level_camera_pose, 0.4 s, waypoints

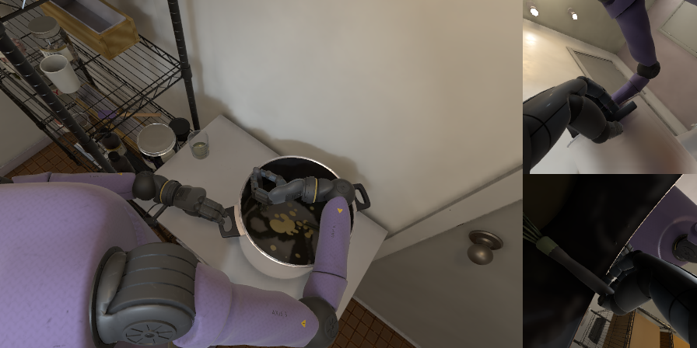R 51 653 321, -70 15 70, -71 -1 -70, 14, tips 16 23 106, 26 53 106, 7 53 106. L -46 679 222, 83 49 -27, -47 87 14, 14, tips 17 -20 105, 26 -50 107, 7 -50 107. Camera 916, 8 89 45, 100 -9 0
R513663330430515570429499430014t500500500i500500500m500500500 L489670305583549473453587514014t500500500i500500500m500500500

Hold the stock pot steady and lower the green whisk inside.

R513663330430514570429498430036t500490500i500512500m500512500 L489670305583550474452587515000t501488497i500510496m500506498
